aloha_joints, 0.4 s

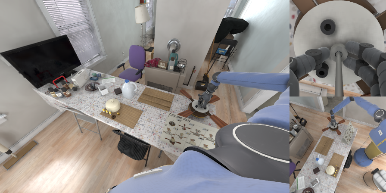R joints 59 85 -89 82 -60 1 120, 512 -861 870, -1 0 -100, 84 -54 -1, 24, tips 0 -25 176, 15 22 177, -15 21 177. Torso joints 884. Base. Head -23 46. Camera 128 -43 1701, 64 -27 -72, -39 -92 -1
[1.027, 1.481, -1.546, 1.424, -1.055, 0.022, 2.089, 0.16, 0.000, -0.025, 0.176, 0.015, 0.022, 0.177, -0.015, 0.021, 0.177, 0.884, 0.000, 0.000, 0.000, -0.399, 0.799]

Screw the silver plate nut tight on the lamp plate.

[1.025, 1.478, -1.546, 1.423, -1.055, 0.021, 2.030, 0.03, 0.000, 0.008, 0.159, 0.015, -0.004, 0.166, -0.015, -0.003, 0.167, 0.884, 0.000, 0.000, 0.000, -0.397, 0.799]
